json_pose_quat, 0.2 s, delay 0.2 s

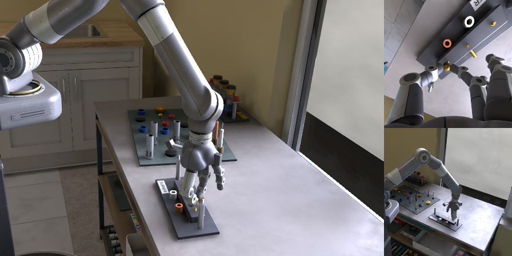R 373 -492 82, 0 0 -100, 92 39 0, 13, tips 0 -23 175, 30 95 177, 0 13 178, -30 95 176. Base. Camera -284 -1272 759, 57 71 -42, 80 -60 6
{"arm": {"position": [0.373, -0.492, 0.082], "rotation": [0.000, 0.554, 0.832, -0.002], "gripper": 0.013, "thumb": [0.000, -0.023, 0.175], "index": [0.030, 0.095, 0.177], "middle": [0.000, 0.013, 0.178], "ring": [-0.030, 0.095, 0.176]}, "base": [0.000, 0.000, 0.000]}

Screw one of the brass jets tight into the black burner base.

{"arm": {"position": [0.375, -0.492, 0.076], "gripper": 0.000, "thumb": [0.000, -0.016, 0.173], "middle": [0.000, 0.001, 0.173]}}
